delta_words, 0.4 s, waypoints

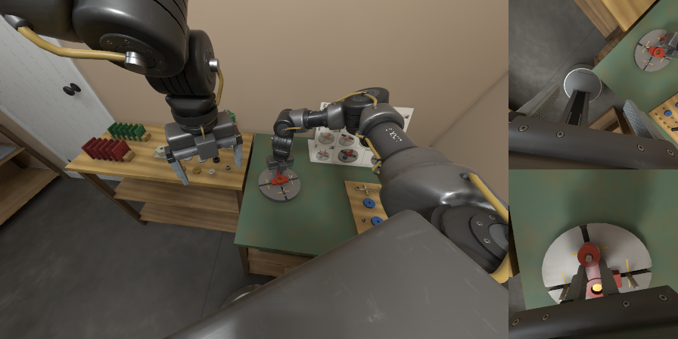R 112 632 514, 0 100 1, 97 0 24, 22. L -93 285 246, 0 100 0, 92 0 40, 110. Base. Camera 674, 0 76 65, 100 0 0

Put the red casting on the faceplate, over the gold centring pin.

R near 1 tipaway 0 open 12 L near 1 B500500501
